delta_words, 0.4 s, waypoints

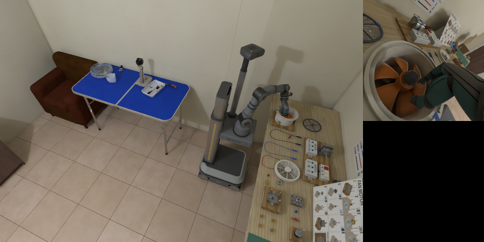R 880 1323 1255, 0 100 0, 8 0 -100, 21, tips 13 17 105, 13 63 106, 5 37 62. Base. Camera 1421, 0 75 66, 100 0 0

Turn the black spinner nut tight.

R right 48 near 24 ccw 2 close 1t500500500i500498500m500500500 B500500500
